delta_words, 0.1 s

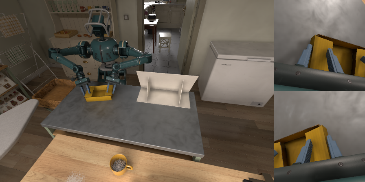R -443 695 840, 28 81 -51, -95 32 -2, 38. L -248 693 849, -26 81 -53, -95 -32 -1, 38. Base. Camera 1595, -2 63 77, 100 4 0

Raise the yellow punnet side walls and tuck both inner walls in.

R right 4 down 7 away 1 tipnear 5 cw 2 tipleft 5 close 3 L left 5 down 8 away 1 tipnear 4 ccw 1 tipright 5 close 3 B500500500
